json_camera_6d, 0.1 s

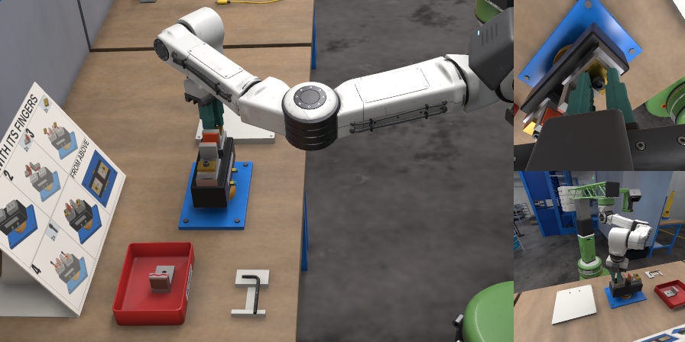R -94 -104 1686, 7 78 63, 63 -52 57, 17. Base. Camera 1117, -8 -78 -62
{"arm": {"position": [-0.094, -0.104, 1.686], "rotation": [-0.772, -0.354, 0.528, 0.631, -0.521, 0.574], "gripper": 0.017}, "base": [0.000, 0.000, 0.000]}

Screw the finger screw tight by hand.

{"arm": {"position": [-0.095, -0.104, 1.686], "rotation": [-0.986, -0.041, 0.163, 0.152, -0.627, 0.764], "gripper": 0.017}, "base": [0.000, 0.000, 0.000]}
